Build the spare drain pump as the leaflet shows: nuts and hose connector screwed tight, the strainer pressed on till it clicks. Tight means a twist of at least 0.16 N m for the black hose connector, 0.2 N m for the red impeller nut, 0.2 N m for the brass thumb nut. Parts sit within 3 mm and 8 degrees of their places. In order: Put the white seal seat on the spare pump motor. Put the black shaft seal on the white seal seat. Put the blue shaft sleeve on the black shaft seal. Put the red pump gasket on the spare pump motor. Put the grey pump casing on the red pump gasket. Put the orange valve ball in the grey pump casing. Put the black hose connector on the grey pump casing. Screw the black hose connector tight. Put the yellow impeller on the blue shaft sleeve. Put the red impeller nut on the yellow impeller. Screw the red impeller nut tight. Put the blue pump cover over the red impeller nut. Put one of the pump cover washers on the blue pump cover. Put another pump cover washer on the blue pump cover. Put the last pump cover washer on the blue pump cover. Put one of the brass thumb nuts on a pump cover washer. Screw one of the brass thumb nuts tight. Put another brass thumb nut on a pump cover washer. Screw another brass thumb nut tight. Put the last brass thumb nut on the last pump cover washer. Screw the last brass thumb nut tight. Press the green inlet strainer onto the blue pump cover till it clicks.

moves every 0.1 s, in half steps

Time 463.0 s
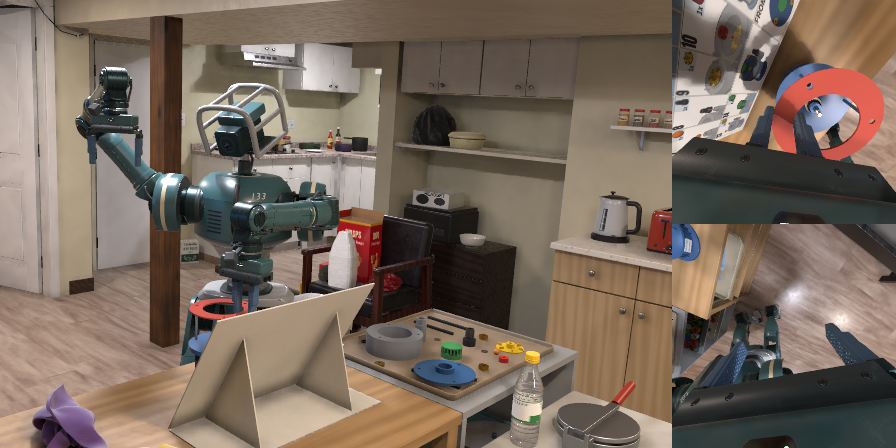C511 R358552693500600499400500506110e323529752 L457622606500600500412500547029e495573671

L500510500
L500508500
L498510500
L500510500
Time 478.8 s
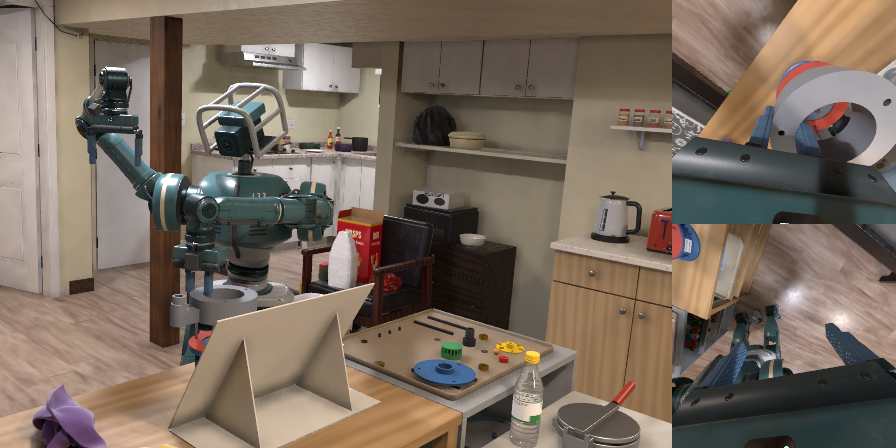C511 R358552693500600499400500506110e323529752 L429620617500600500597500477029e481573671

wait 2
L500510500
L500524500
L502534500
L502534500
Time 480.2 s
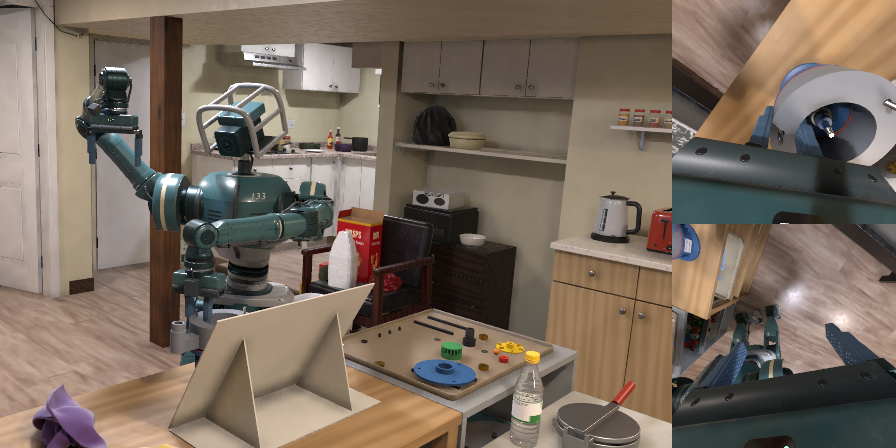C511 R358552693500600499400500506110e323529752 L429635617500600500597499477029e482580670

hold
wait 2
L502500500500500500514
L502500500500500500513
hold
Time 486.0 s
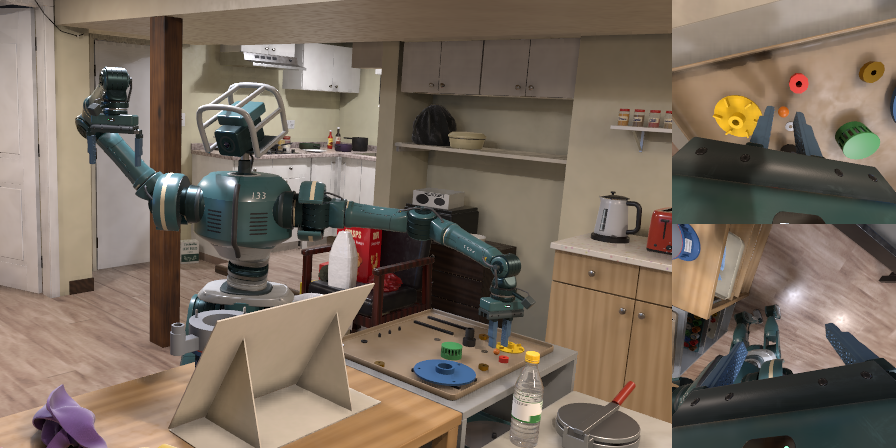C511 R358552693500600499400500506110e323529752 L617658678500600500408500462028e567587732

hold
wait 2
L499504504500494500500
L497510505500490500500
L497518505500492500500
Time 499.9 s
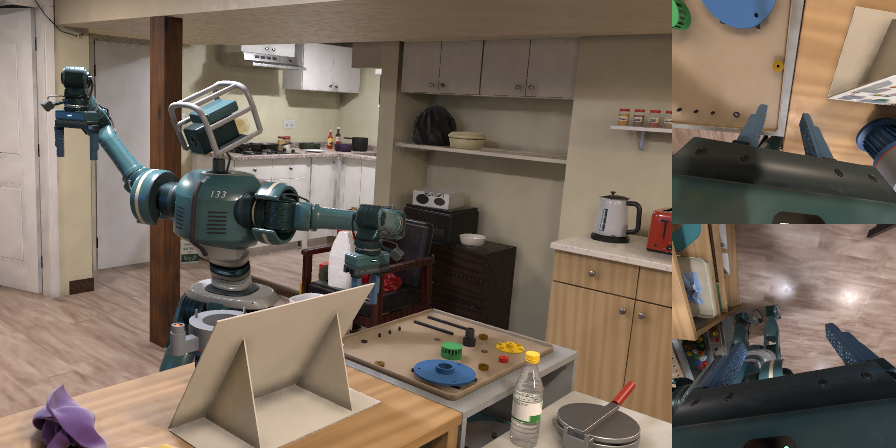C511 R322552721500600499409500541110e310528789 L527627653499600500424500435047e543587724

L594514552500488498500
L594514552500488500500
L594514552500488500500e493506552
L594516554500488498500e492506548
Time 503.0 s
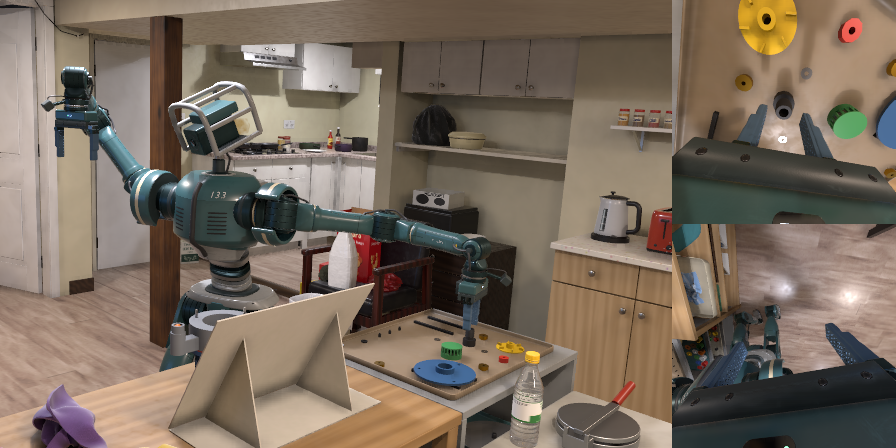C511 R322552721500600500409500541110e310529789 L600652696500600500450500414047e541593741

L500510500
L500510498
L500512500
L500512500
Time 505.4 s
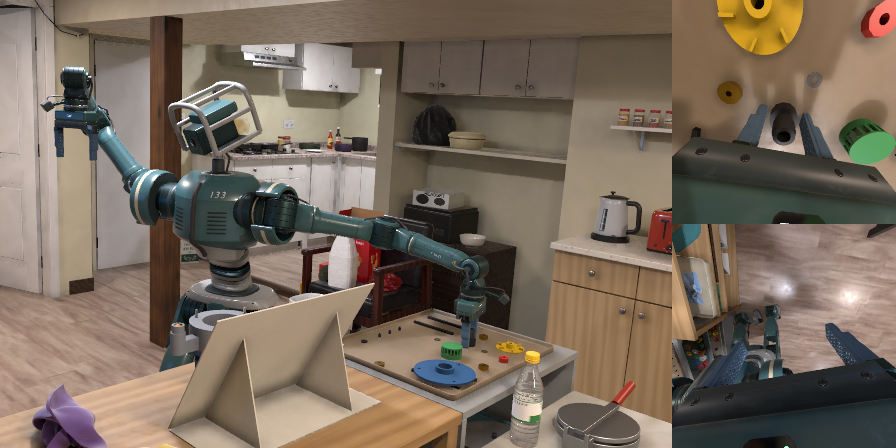C511 R322552721500600500409500541110e310529789 L600665696500600501449501414047e541598739

hold
hold
hold
hold
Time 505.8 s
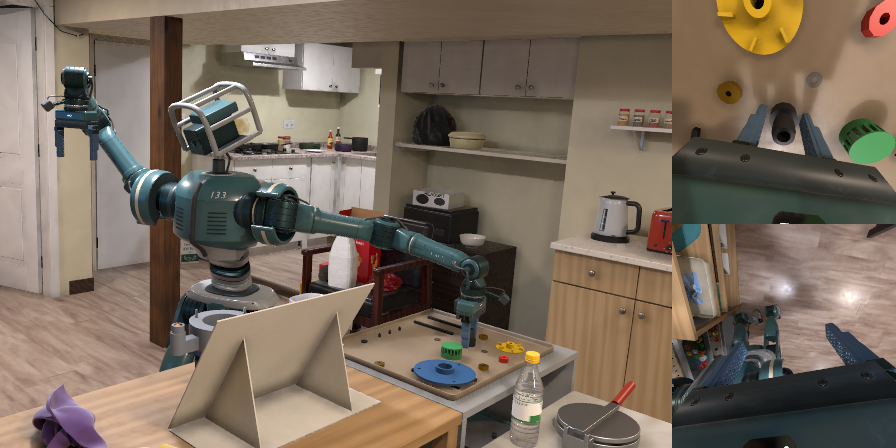C511 R322552721500600500409500541110e310529789 L600665696500600501449500414047e541598740

L502500500500500500480
hold
hold
hold
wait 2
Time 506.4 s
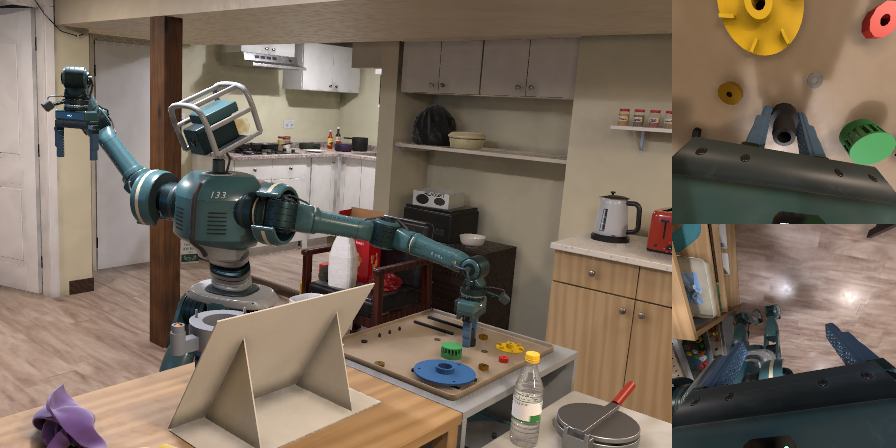C511 R322552721500600500409500541110e310529789 L601665696500600501449500414034e541598739

L493478496500500500490
L484454490
L460440478500496500500
L436438466500494502500
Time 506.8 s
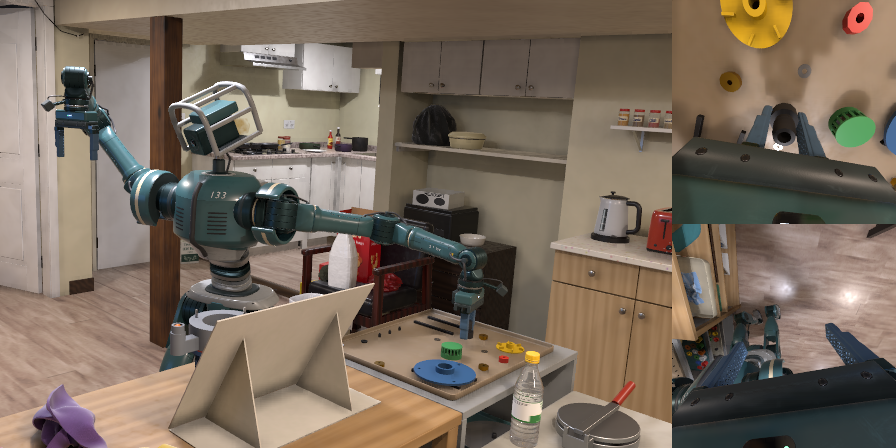C511 R322552721500600500409500541110e310529789 L597657693500600500450500413034e541594743

L419446455500490502500e496484526
L411458451500486502500e495494519
L406468446500486502500e498498508
L404474445500486502500
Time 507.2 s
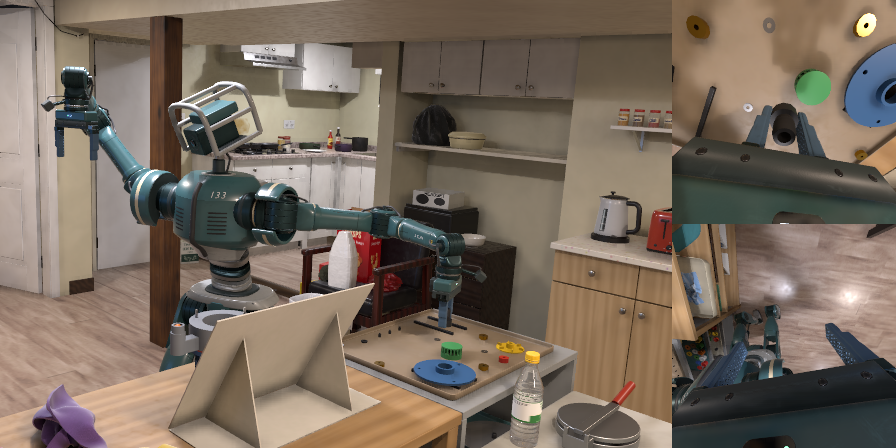C511 R322552721499600500409500541110e310529789 L579647683500600500458500409034e540591747

L403476443500486502500
L404478445500488502500e504500483
L404478445500488502500e507502473
L404478445500488502500e508498467
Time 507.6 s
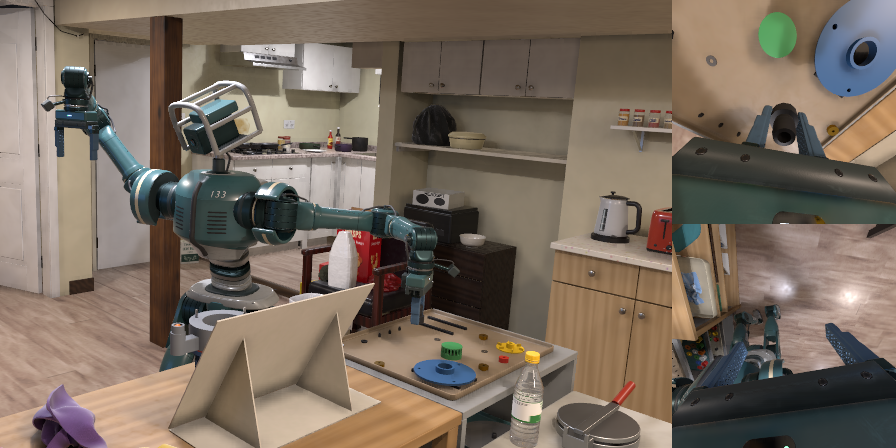C511 R322552721500600500409500541110e310529789 L558642671500600500467500406034e541590744

L404478445502488500500e509498455
L404478445502488500500
L404478445500488502500
L406478446500488502500
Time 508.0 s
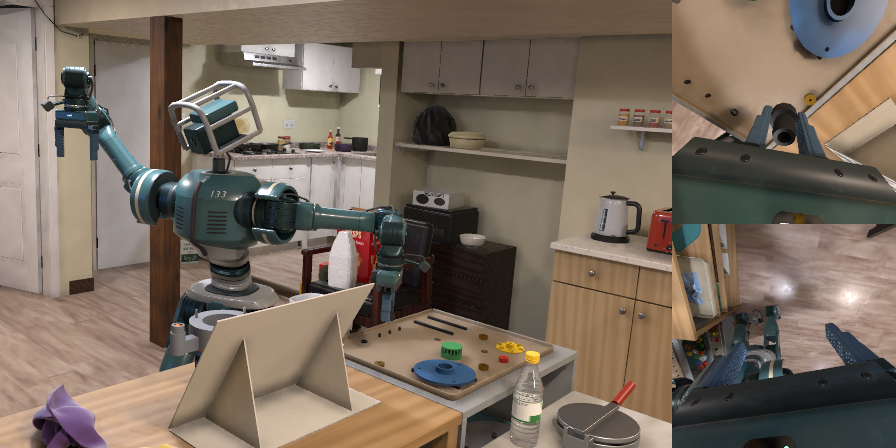C511 R322552721500600500409500541110e310529789 L538637659500600500476500403034e543589733

L406476446500486502500e503496429
L406478446500486502500e499498421
L406476446500488500500e496494419
L404476445500488500500e489488411
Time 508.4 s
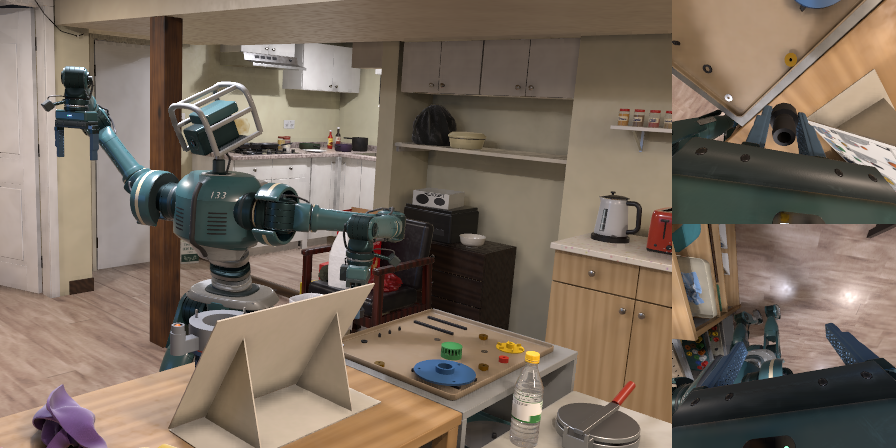C511 R322552721500600500409500541110e310529789 L518632647500600500485500401034e543588717

L406478446500488502500e483490411
L406478446500488502500
L406478446500488500500
L404478445500488500500
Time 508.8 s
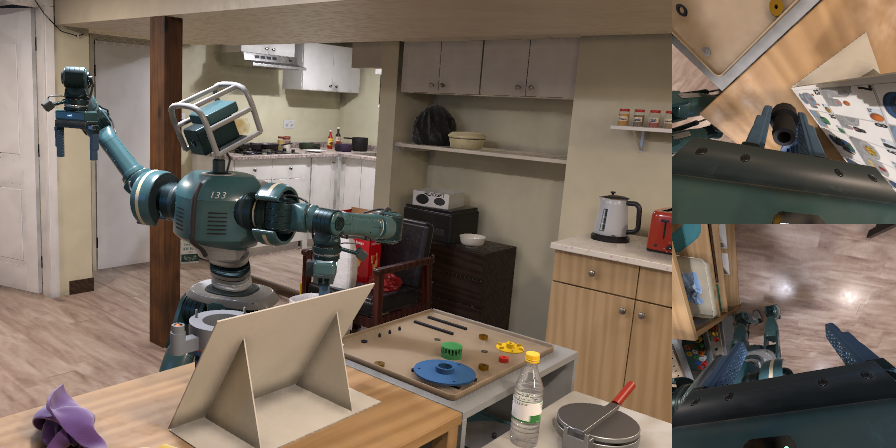C511 R322552721499600500409500541110e310529789 L497627635500600500494500400034e537585697

L406476446500490502500
L406476446500492502500
L406478446500500500500
L406478446498508500500e435478422
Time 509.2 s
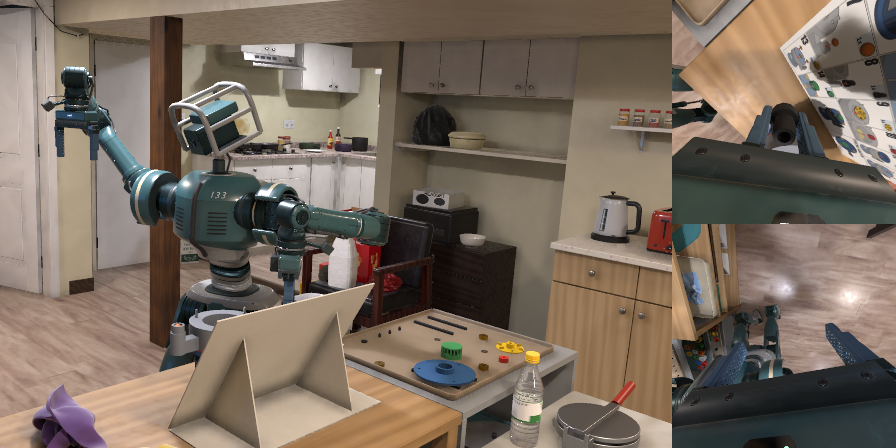C511 R322552721499600500409500541110e310529789 L477622623500600501499501400034e526583677

L406478446498510500500e430478427
L406476446498508501500
L406478446
L405476443
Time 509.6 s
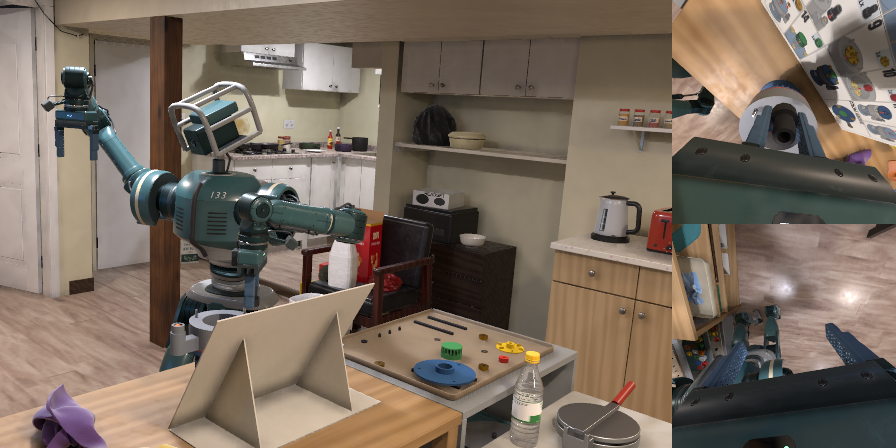C511 R322552721499600500409500541110e310529789 L457617612500600500494500400034e509579662

L406476446500498500500
L408478446500492500500
L418482451498478500500
L426486457498468500500
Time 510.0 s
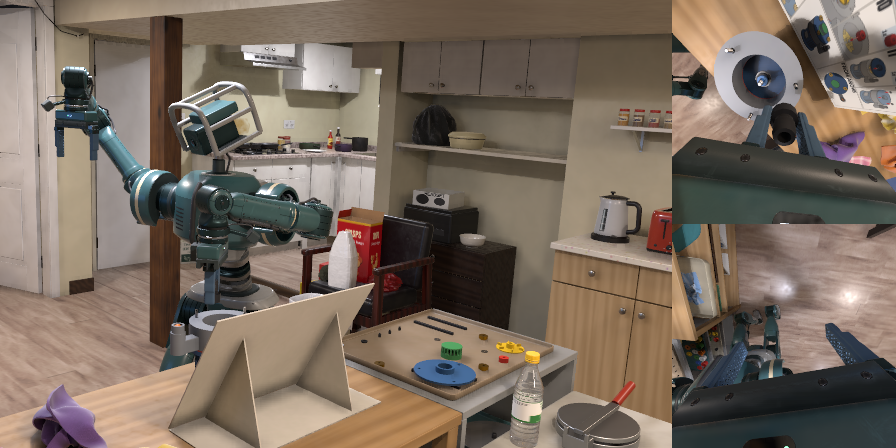C511 R322552721499600500409500541110e310529789 L437613600500600501501501400034e488575652

L435492461498464501500
L443498465498468501500
L457510473498474500500
L472520481500482500500
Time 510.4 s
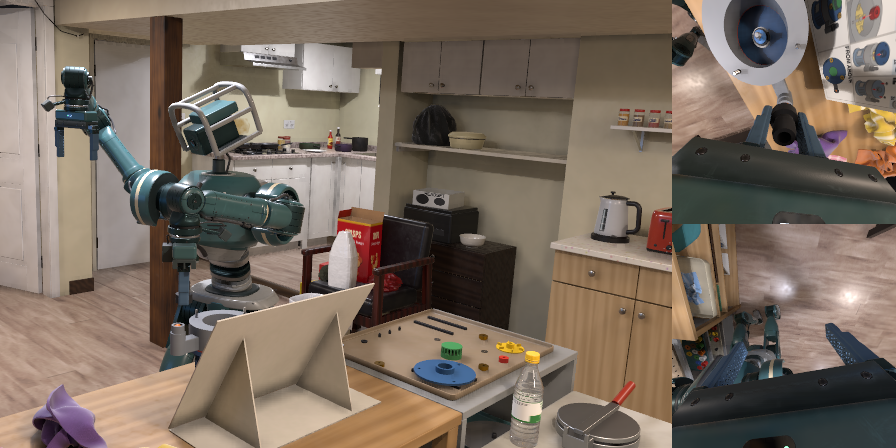C511 R322552721499600500409500541110e310529789 L425612593500600500524500403034e472573649

L486530490
L495538497
L500534500
L502524500
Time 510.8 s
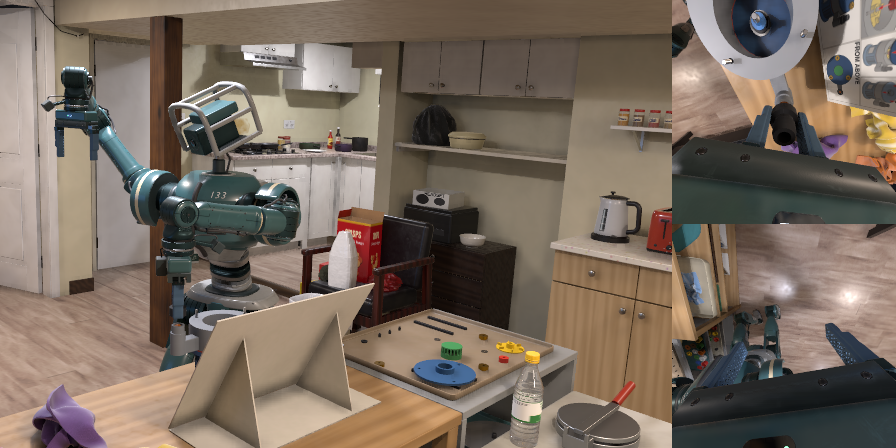C511 R322552721500600500409500541110e310529789 L423619592500600500528500404034e470576649

L500518500
L500514500
L500508500
hold
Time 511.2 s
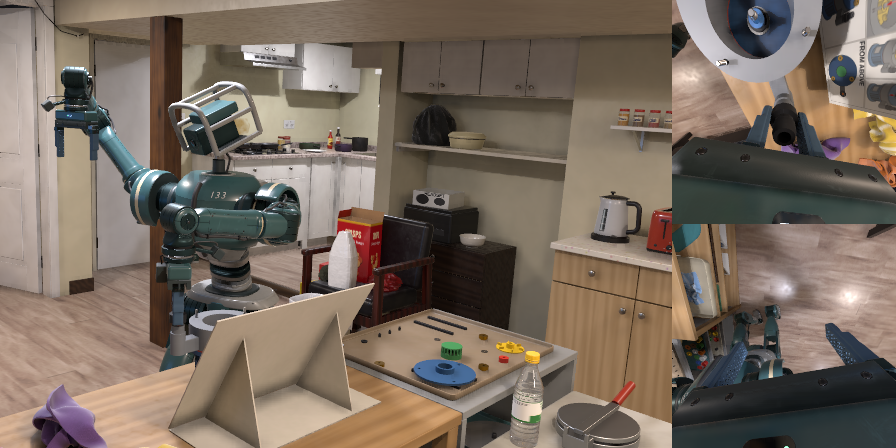C511 R322552721500600500409500541110e310529789 L423622592500600500528500404034e471578649

L500500500500498500500
hold
hold
hold
L500504502
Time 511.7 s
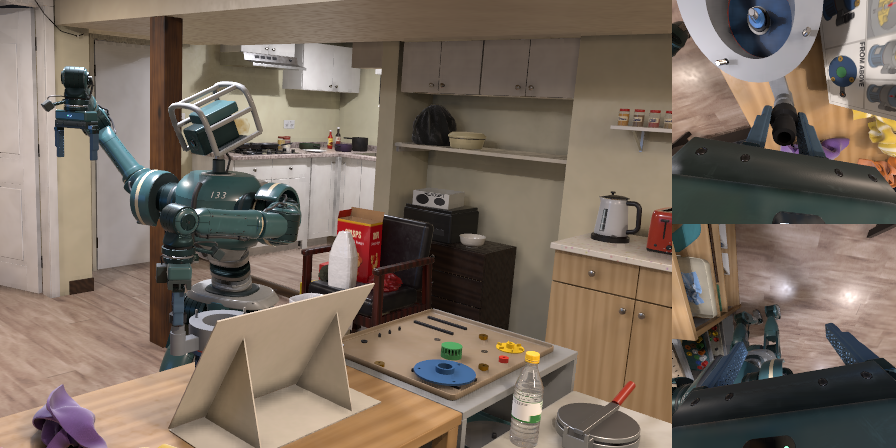C511 R322552721500600500409500541110e310529789 L423622592500600500528500404034e471578649

L501506502
L502508500
L502510500
L500512500
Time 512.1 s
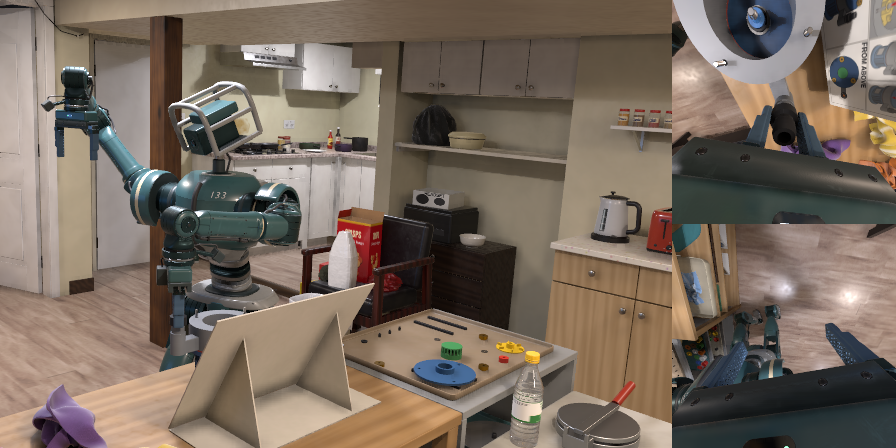C511 R322552721500600500409500541110e310529789 L423624592500600500528500404034e471579649

L500510500
L500506500
hold
hold
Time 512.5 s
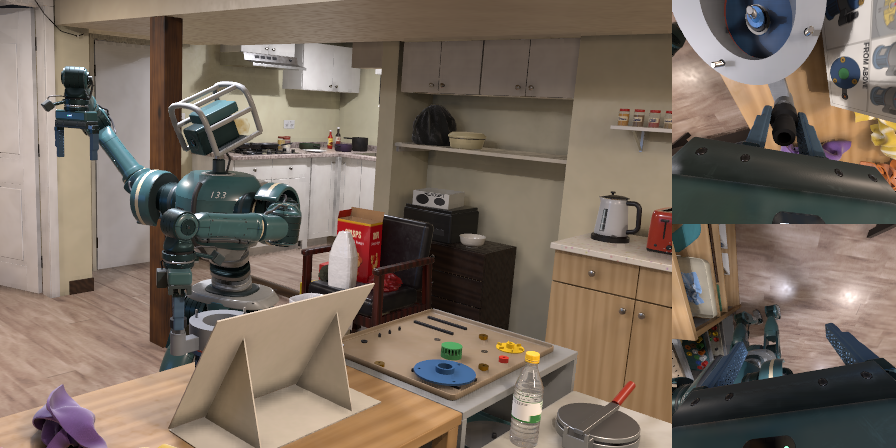C511 R322552721500600500409500541110e310529789 L423625592500600500528500404034e471579649

hold
L500504500500544500500
L500504500498588500500
L500504500498606500500
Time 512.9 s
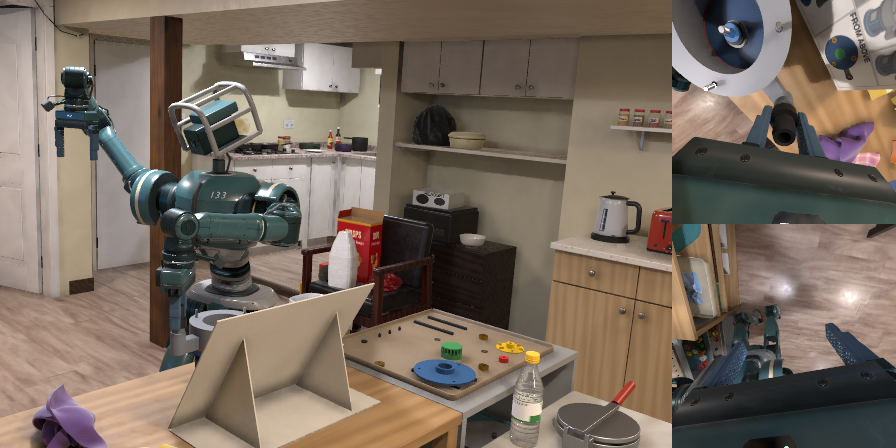C511 R322552721500600500409500541110e310529789 L423625592500600500488500401034e472579649

L500504500498606500500
L500504498498608500500
L500504498498608500500
L500504498498608500500
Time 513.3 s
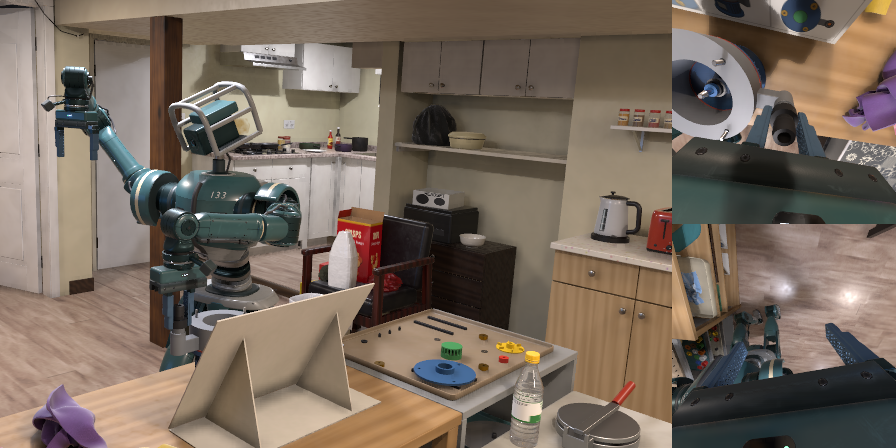C511 R322552722500600499409500541110e310529789 L423625592500600501422500438034e471580649

L500504498498608501500
L499504498498608501500
L499504498498602501500
L499504498498578501500
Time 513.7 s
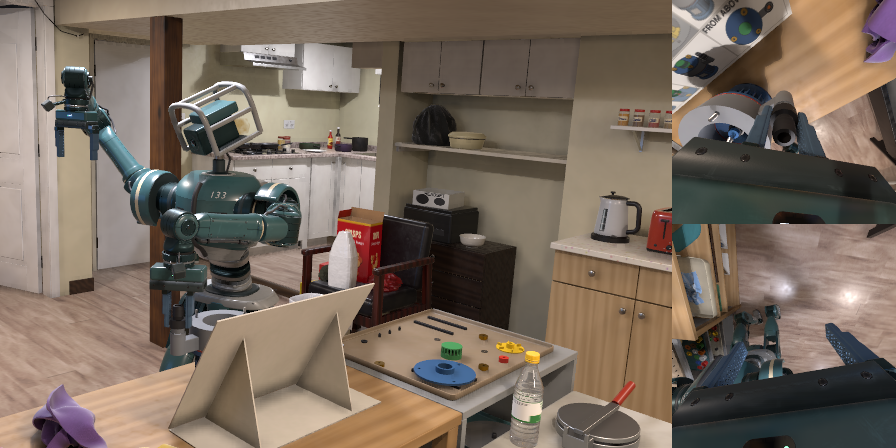C511 R322552722500600499409500541110e310529789 L423625592500600501400500507034e471580649

L499504498498552501500
L499504498498540501500
L499504498498536501500
L499504498498536501500
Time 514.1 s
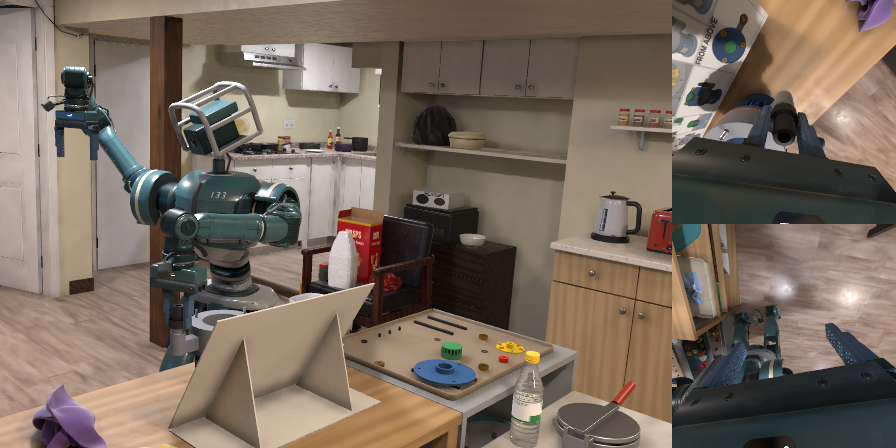C511 R322552722500600499409500541110e310529789 L423625592501600501407500536034e471580649

L499504498498542501500
L499504498498566501500
L499504498498586501500
L499504498500574502500
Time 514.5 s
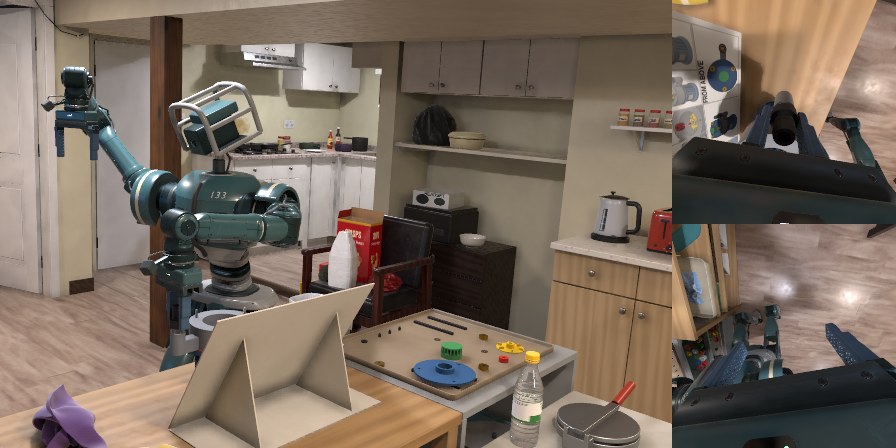C511 R322552722500600499409500541110e310529789 L424625592501600501435500576034e471580649

L499504498500552502500
L498504500500540502500
L498504500500536502500
L498504500500536502500
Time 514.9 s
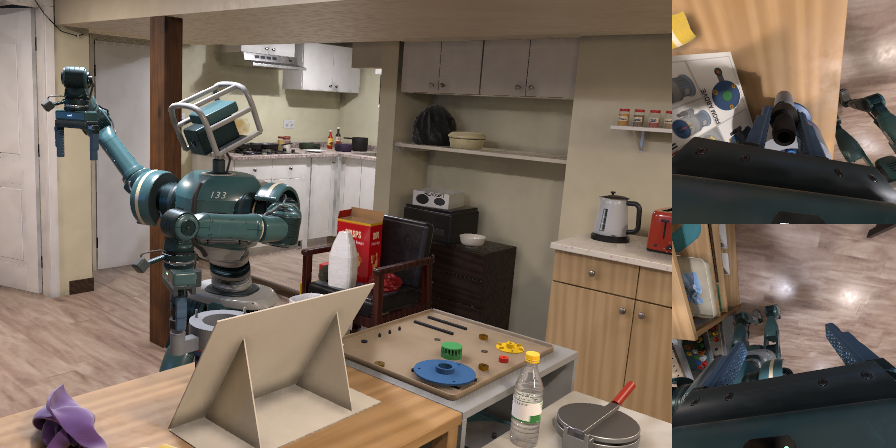C511 R322552721500600500409500541110e310529789 L424625592501600501459500591034e471580649

L498504500500542502500
L498504500500566502500
L498504500500590502500
L498504500500604502500
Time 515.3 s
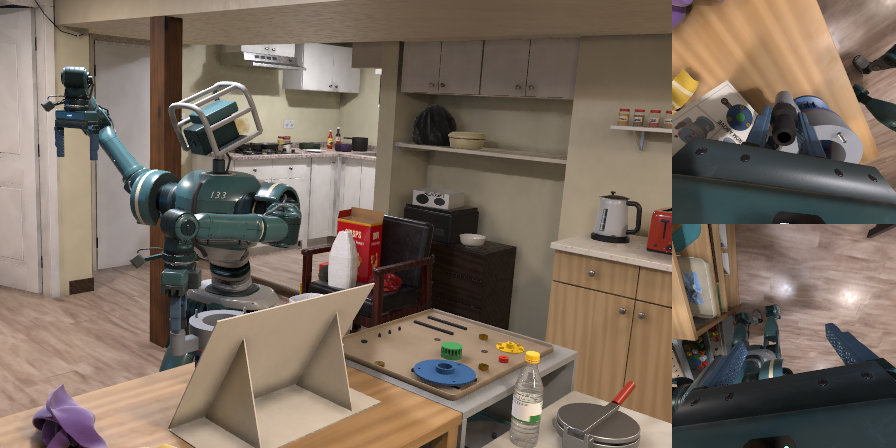C511 R322552721500600500409500541110e310529789 L423625592500600501511499599034e471580649

L498504500500608502500
L498504500500608502500
L498504500500606502500
L500504500498608500500
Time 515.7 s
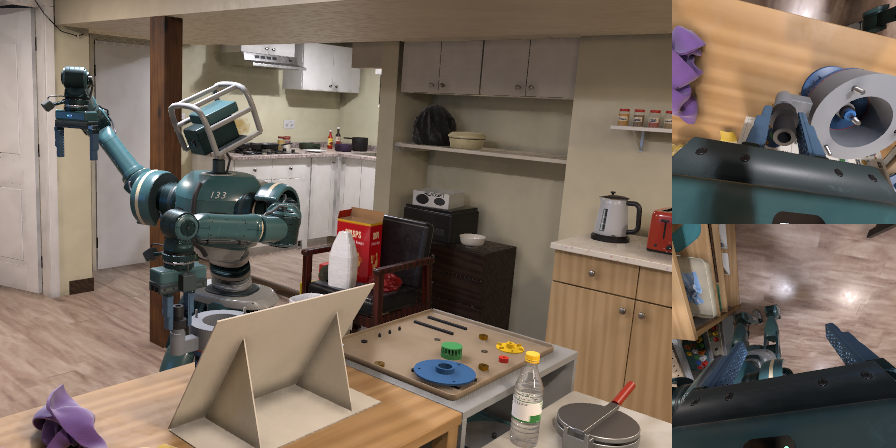C511 R322552721500600500409500541110e310529789 L423625592501600501578499562034e471580649

L500504500498608500500
L500504500500608502500
L500504500500608502500
L500504500498608501500
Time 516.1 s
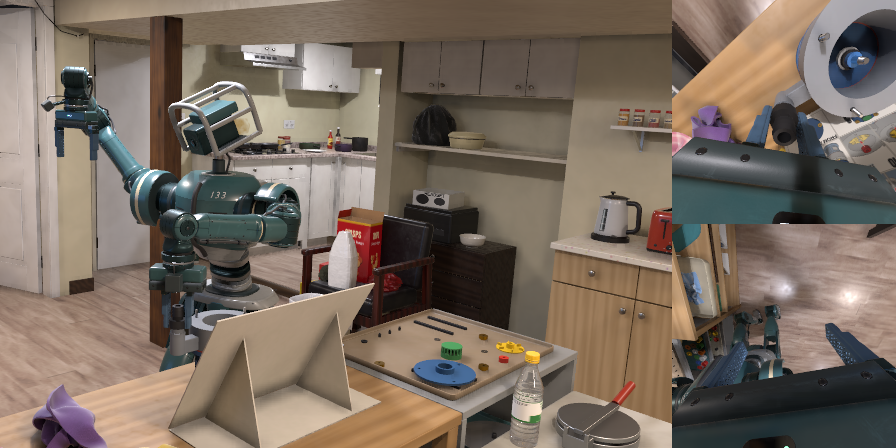C511 R322552721500600500409500541110e310529789 L423625592501600500599499488034e471580649

L500504500498600501500
L500504500500562500500
L502502500500524500500
hold
